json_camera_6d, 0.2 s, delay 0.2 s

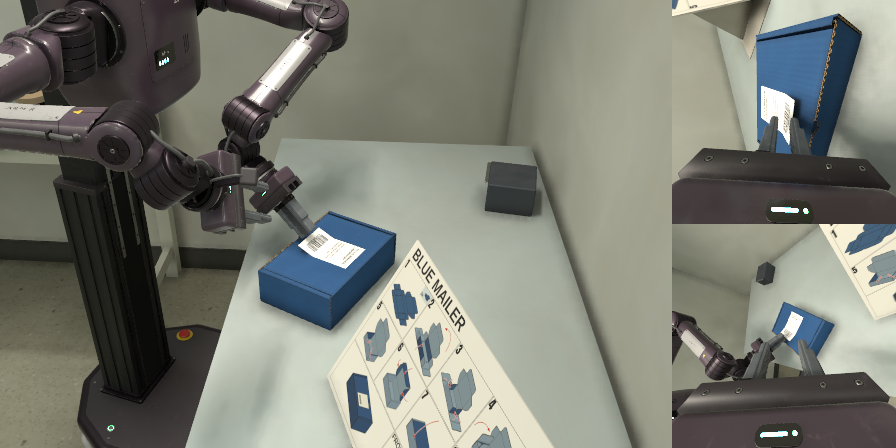R -117 -33 1101, 50 13 86, 11 97 -21, 40. L -61 10 1424, 64 77 2, -55 44 71, 16. Base. Camera 1702, 0 -84 -55
{"right": {"position": [-0.117, -0.033, 1.101], "rotation": [0.858, -0.199, -0.473, 0.110, 0.972, -0.210], "gripper": 0.040}, "left": {"position": [-0.061, 0.010, 1.424], "rotation": [-0.537, 0.466, -0.703, -0.547, 0.442, 0.711], "gripper": 0.016}, "base": [0.000, 0.000, 0.000]}

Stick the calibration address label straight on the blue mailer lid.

{"right": {"position": [-0.117, -0.033, 1.101], "rotation": [0.858, -0.200, -0.473, 0.110, 0.971, -0.210], "gripper": 0.040}, "left": {"position": [-0.046, 0.014, 1.415], "rotation": [-0.535, 0.468, -0.703, -0.748, 0.124, 0.652], "gripper": 0.034}, "base": [0.000, 0.000, 0.000]}
